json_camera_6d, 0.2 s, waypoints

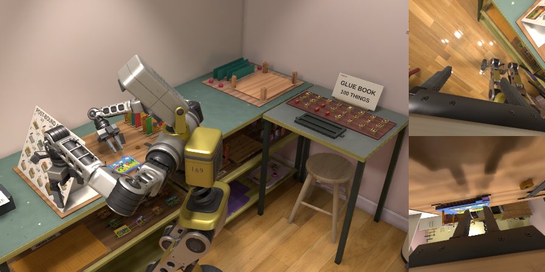R -421 64 2004, 56 82 -13, 69 -37 62, 29. L -429 180 1320, 1 84 54, 26 -52 81, 110. Base. Camera 1185, -1 -84 -54
{"right": {"position": [-0.421, 0.064, 2.004], "rotation": [-0.463, 0.437, 0.771, 0.690, -0.369, 0.623], "gripper": 0.029}, "left": {"position": [-0.429, 0.180, 1.320], "rotation": [-0.964, -0.134, 0.229, 0.265, -0.520, 0.812], "gripper": 0.110}, "base": [0.000, 0.000, 0.000]}

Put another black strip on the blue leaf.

{"right": {"position": [-0.448, 0.063, 2.010], "rotation": [-0.579, 0.337, 0.742, 0.643, -0.371, 0.670], "gripper": 0.029}, "left": {"position": [-0.429, 0.181, 1.320], "rotation": [-0.964, -0.134, 0.228, 0.264, -0.520, 0.812], "gripper": 0.110}, "base": [0.000, 0.000, 0.000]}
